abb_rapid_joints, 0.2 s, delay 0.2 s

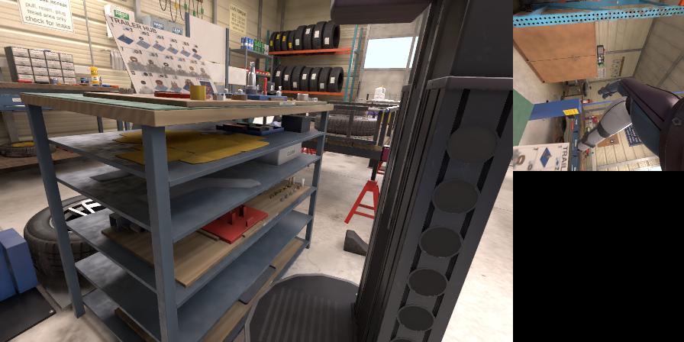R joints 139 50 -122 115 48 -29 35, 565 -104 1265, 79 -5 -62, 40 81 44, 81, tips 13 -11 103, 20 89 104, 5 90 105, -8 34 56, -17 33 50. Torso joints 685. Base. Camera 86 562 891, 28 -91 -30, -95 -31 5
MoveAbsJ [138.6,49.5,-122.1,115.4,47.9,-29.2,34.5], vmax, fine, tool0;
g_MoveTo 80.6;
Set_thumb [12.7,-10.6,103.2];
Set_index [19.9,88.9,104.3];
Set_middle [5.3,89.6,105.3];
Set_ring [-8.2,33.9,55.6];
Set_little [-17.5,33.0,50.2];
Set_torso [685.2];
Set_base [0.0,0.0,0.0];

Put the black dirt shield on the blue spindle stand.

MoveAbsJ [137.4,44.8,-121.4,116.0,72.4,-47.4,65.7], vmax, fine, tool0;
Set_thumb [12.5,-10.3,103.3];
Set_ring [-8.0,33.9,56.0];
Set_little [-18.0,33.1,50.7];
Set_torso [686.4];
Set_base [-0.1,0.0,0.0];
